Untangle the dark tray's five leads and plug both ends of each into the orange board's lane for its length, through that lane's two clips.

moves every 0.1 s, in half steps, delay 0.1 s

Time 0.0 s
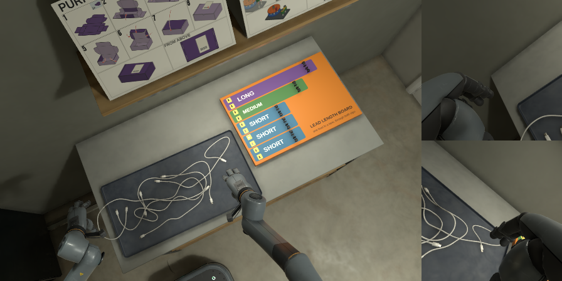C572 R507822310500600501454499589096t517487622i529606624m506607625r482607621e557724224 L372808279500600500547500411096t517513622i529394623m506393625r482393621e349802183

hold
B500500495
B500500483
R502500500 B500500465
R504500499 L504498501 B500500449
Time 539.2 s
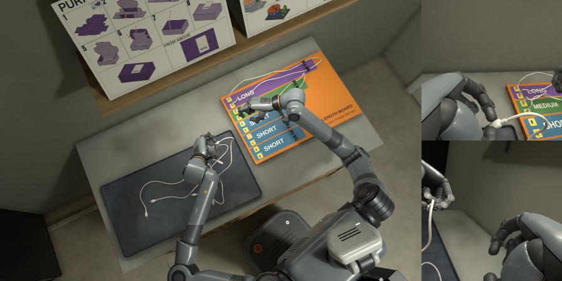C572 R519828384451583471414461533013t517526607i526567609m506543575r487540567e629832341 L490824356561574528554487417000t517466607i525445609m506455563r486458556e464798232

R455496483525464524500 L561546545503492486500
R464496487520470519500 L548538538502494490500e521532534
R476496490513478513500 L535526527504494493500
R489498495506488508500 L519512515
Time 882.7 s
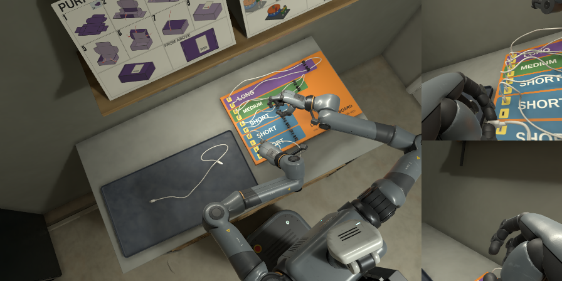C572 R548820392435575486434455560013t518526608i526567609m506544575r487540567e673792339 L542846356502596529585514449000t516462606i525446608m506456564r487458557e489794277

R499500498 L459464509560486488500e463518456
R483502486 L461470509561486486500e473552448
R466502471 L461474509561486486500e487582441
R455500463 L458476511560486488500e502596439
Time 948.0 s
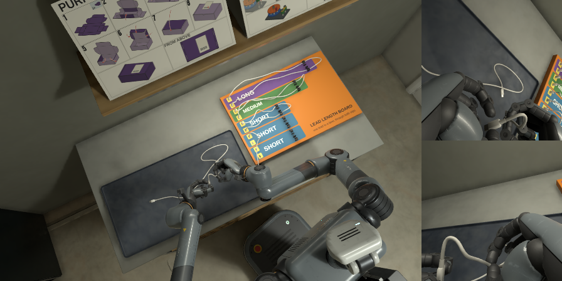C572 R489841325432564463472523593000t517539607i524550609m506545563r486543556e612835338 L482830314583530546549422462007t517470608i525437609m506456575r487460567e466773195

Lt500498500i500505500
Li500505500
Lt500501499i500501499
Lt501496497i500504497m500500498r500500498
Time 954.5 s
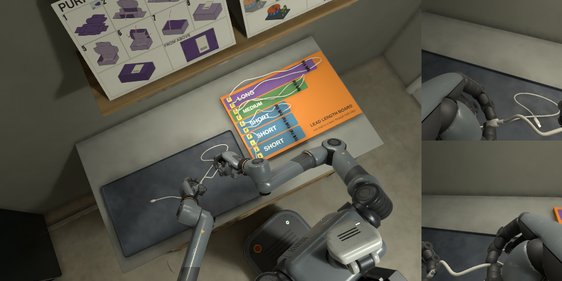C572 R490830330445577468465513593000t517539607i524549609m506545563r486543556e606825347 L472835315553578533579468448000t516465607i525445608m506455564r486458556e465773197

R502488509506498493500 L493514511499512520500
R500488508505498495500 L493512511500510518500
R501490504505496495500 L498510510498510516500
R501494502 L499504506500506510500
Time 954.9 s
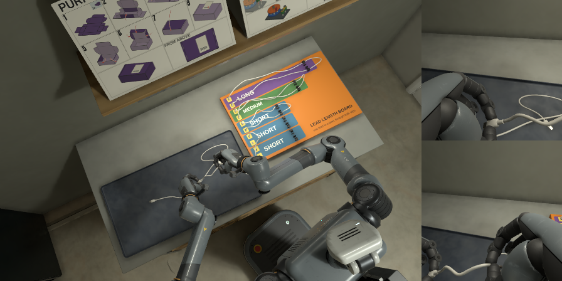C572 R491828332450581470464511593000t517539607i524549609m506545563r486543556e604822348 L470838318544586528578479441000t516465607i525445608m506455564r486458556e464776200

hold
hold
hold
L500502498
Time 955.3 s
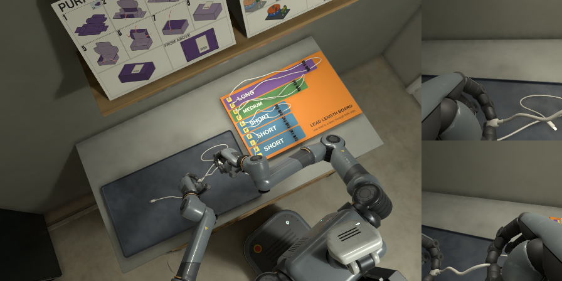C572 R491827333451582471463511592000t517539607i524549609m506545563r486543556e603821349 L470838319540588527578483439000t516465607i525445608m506455564r486458556e464777201

L499504496
hold
hold
hold
L502502500500502500500
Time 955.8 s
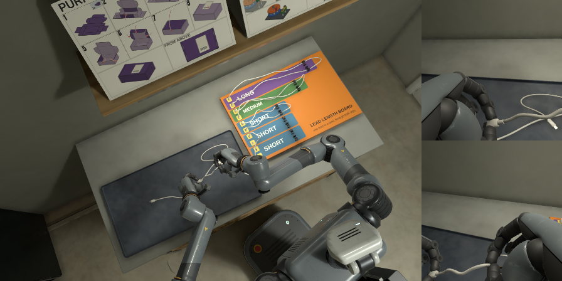C572 R491827333451582471463511592000t517539607i524549609m506545563r486543556e603821349 L470839318540587527578483439000t516465607i525445608m506455564r486458556e464777200

L502502499
hold
L500500498500500498500
hold
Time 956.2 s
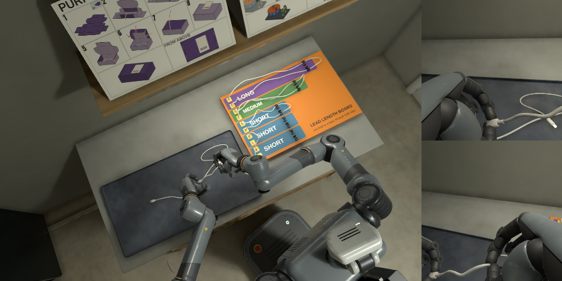C572 R491827333451582471463511592000t517539607i524549609m506545563r486543556e603821349 L470839318541587526577483439000t516465607i525445608m506455564r486458556e464777200

hold
hold
L502502499
hold
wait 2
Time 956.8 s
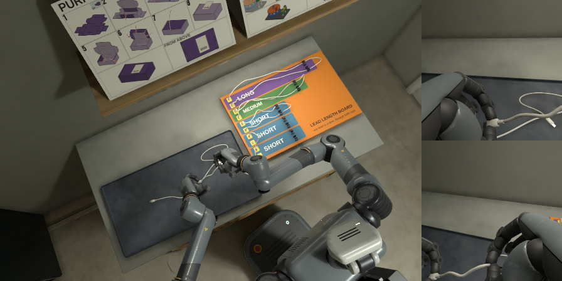C572 R491827333451582471463511592000t517539607i524549609m506545563r486543556e603821349 L470839318541587526577482439000t516465607i525445608m506455564r486458556e464777200

L502500500500502500500
L502502499
hold
hold
hold
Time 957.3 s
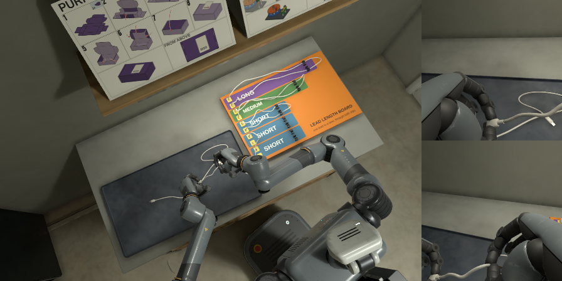C572 R491827333451582471463511592000t517539607i524549609m506545563r486543556e603821349 L470840317542587526576482438000t516465607i525445608m506455564r486458556e464777200

L502500499
L504502499500502498500
hold
L500500500500500500500
hold
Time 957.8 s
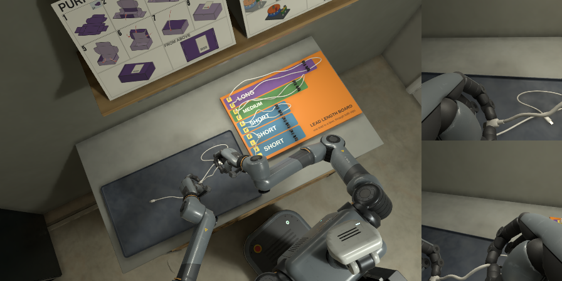C572 R491827333451582471463511592000t517539607i524549609m506545563r486543556e603821349 L471840317542587526576482438000t516465607i525445608m506455564r486458556e464777199

Lt504490495
hold
hold
L500502498
L499504496
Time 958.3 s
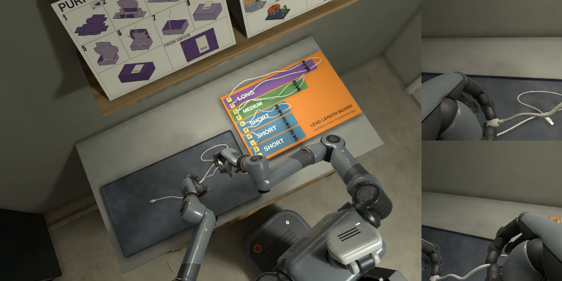C572 R491827333451582471463511592000t517539607i524549609m506545563r486543556e603821349 L471840317542587526576482438000t516465607i525445608m506455564r486458556e464777199

hold
hold
hold
hold
L500502498500502498500
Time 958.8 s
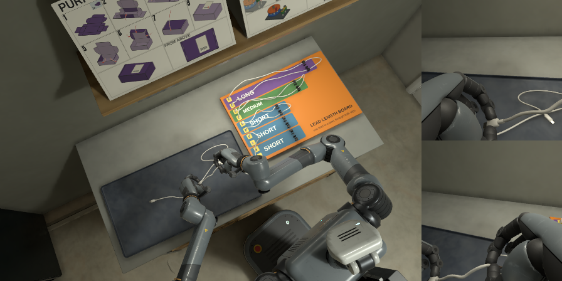C572 R491827333451582471463511592000t517539607i524549609m506545563r486543556e603821349 L471840317542587526576482438000t517465607i525445608m506455564r486458556e464777199

hold
L500502498
hold
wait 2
L500500498
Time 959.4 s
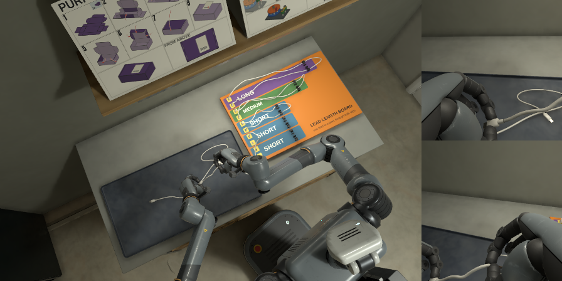C572 R491827333451582471463511592000t517539607i524549609m506545563r486543556e603821349 L471841317543586526575481437000t517465607i525445608m506455564r486458556e464777199

L502502499502502500500
L502502499
L500500498500500500500
hold
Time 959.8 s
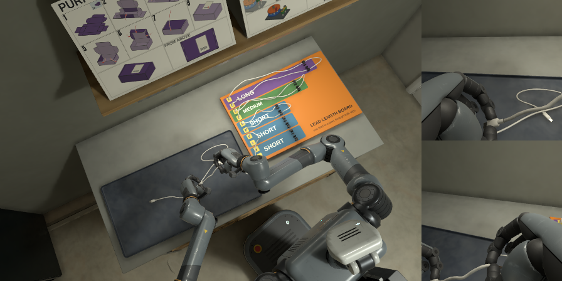C572 R491827332451582471463511592000t517539607i524549609m506545563r486543556e603821349 L471841316543586526575482436000t517465607i525445608m506455564r486458556e464777198

hold
L502502500
L502502499
hold
hold
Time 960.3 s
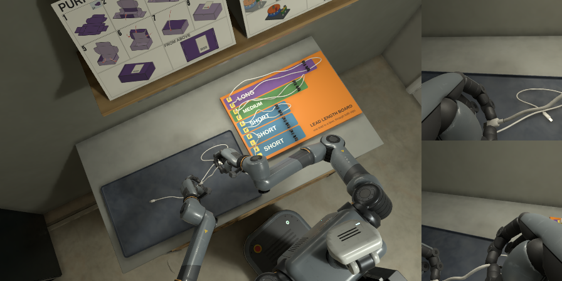C572 R491827333451582471463511592000t517539607i524549609m506545563r486543556e603821349 L472841316543586526575482436000t517465607i525445608m506455564r486458556e464777198

hold
L502502500500502498500
L502502499
hold
hold
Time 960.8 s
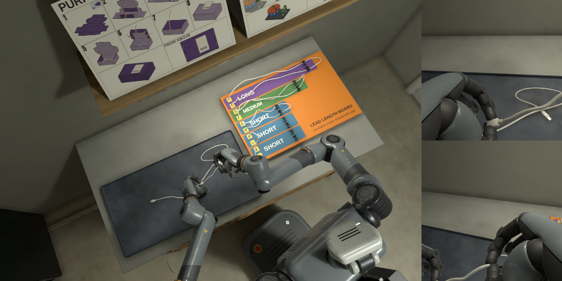C572 R491827333451582471463511592000t517539607i524549609m506545563r486543556e603821349 L472841316544586526574481436000t517465607i525445608m506455564r486458556e464777198

hold
Rt501507497i499495496m500500501r500500501
Rt500500498i500503498m500499505r500498504
Rt500492501i501512500m500499509r500499505
Rt500489501i501515501m500501508r500497507
Rt501488501i501514501m500500506r500498507
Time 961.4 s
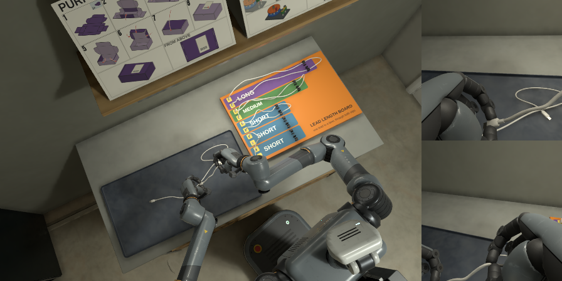C572 R491827333451582471463511592000t516538606i525553608m506544568r487541559e603821349 L472841316544586526574481436000t517465607i525445608m506455564r486458556e465777198

Rt500494500i501509500m500500504r500499505
Ri500506499
hold
Ri500501499
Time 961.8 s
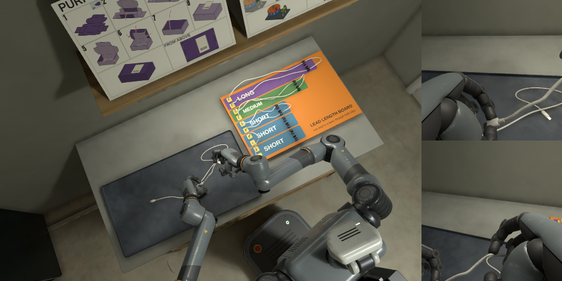C572 R491827332451582471463511592012t517527607i526568609m506544575r487540566e603821349 L472841316544586526574481436000t517465607i525445608m506455564r486458556e465777198

Ri500499500
Ri500498500
Ri500497500
hold
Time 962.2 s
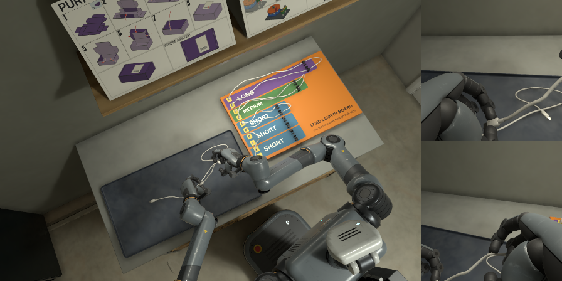C572 R491827332451582471463511592012t517527607i526568609m506544575r487540566e603821349 L472841316544586526574481436000t517465607i525445608m506455564r486458556e465777198

Ri500498500
Ri500498500
hold
R501496502t500499500i500500499
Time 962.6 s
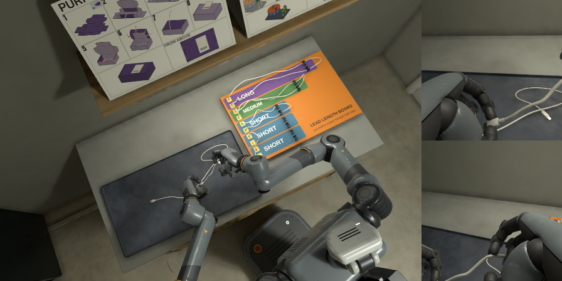C572 R491827333451582471463511592011t517528608i526565609m506544575r487540566e603821349 L472841316544586526574481436000t517465607i525445608m506455564r486458556e465777198

R511482507e506488510
R520466513t500498500i500502499
R518462521505496503500
R509470525509486506500i500501500 L502500500
